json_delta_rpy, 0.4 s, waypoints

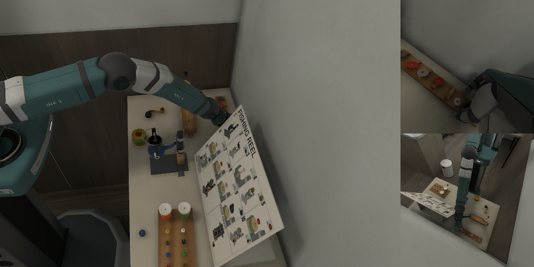R 738 271 26, -2 18 -98, 99 11 0, 29, tips 15 17 124, 16 79 125, 6 43 73. Base. Camera 529 -512 973, 7 63 -77, 100 -7 4

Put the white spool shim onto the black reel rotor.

{"arm": {"position": {"x": -4.6, "y": 8.5, "z": 11.4}, "rotation": {"roll": 2.9, "pitch": 0.6, "yaw": -3.2}, "grip": 0.37, "thumb": {"thumb_x": 0.1, "thumb_y": -4.7, "thumb_z": 0.3}, "index": {"index_x": -1.1, "index_y": 2.9, "index_z": 0.1}, "middle": {"middle_x": 0.0, "middle_y": 0.1, "middle_z": 1.6}}, "base": {"forward": 0.2, "left": 0.0, "turn_left": 0.0}}
